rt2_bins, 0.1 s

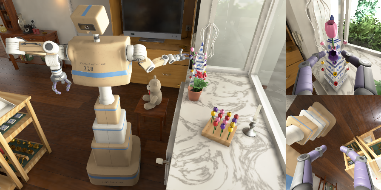R 243 -205 435, -15 -5 -99, 62 -78 -5, 36, tips 0 -27 146, 0 26 147. L -496 733 367, -54 83 -11, 84 55 -1, 42, tips 0 30 146, 0 -29 147. Base. Camera 1269 385 1110, -82 -5 -56, -5 100 -2

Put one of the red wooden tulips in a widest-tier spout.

0 128 128 128 128 128 128 183 128 128 128 128 128 128 136 124 133 127 127 126 170 128 128 128 128 128 128 128 128 128
